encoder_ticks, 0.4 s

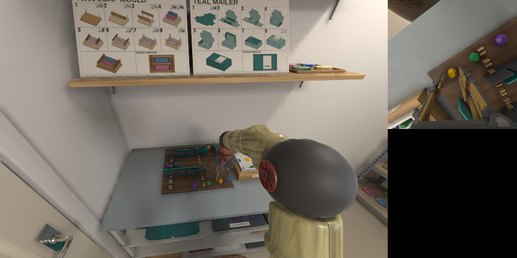R joints 18 -6 30 103 1 53 23, 469 -139 44, 0 1 -100, 67 74 1, 37. Torso joints 36. Base. Camera 59 162 706, 79 -26 -56, -31 -95 0
2253,1975,2389,3223,2056,2654,2315,37,36,0,0,2048

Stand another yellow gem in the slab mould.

2253,1980,2397,3226,2056,2637,2314,20,36,0,0,2048
